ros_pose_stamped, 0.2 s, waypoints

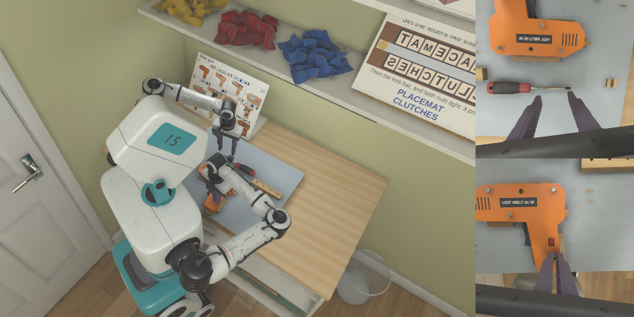R 319 65 76, 0 1 -100, 18 -98 -1, 8. L 499 256 88, 0 0 -100, -51 86 0, 55. Base. Camera -85 -565 1342, 38 48 -79, 82 -58 4
right_pose: {position: {x: 0.3186, y: 0.0646, z: 0.0765}, orientation: {x: -0.996, y: -0.091, z: 0.002, w: 0.003}}
right_gripper: {position: 0.0078}
left_pose: {position: {x: 0.4994, y: 0.2556, z: 0.0877}, orientation: {x: -0.262, y: 0.965, z: 0.000, w: 0.001}}
left_gripper: {position: 0.0550}
base: {forward: 0.0000, left: 0.0000, turn_left: 0.000}

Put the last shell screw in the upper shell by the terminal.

right_pose: {position: {x: 0.3186, y: 0.0646, z: 0.0685}, orientation: {x: -0.996, y: -0.091, z: 0.003, w: -0.001}}
right_gripper: {position: 0.0050}
left_pose: {position: {x: 0.4984, y: 0.2557, z: 0.0873}, orientation: {x: -0.262, y: 0.965, z: 0.001, w: 0.002}}
